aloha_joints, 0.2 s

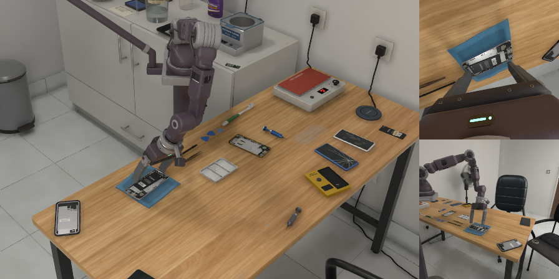R joints -13 64 -10 110 -31 25 -4, 450 -102 50, -21 -40 -89, 67 -72 16, 99. Camera 1795 29 1150, -81 3 -58, 2 100 3
[-0.224, 1.113, -0.178, 1.928, -0.539, 0.437, -0.064, 0.90]

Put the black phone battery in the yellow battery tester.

[-0.260, 1.122, -0.200, 1.942, -0.555, 0.421, -0.058, 0.90]
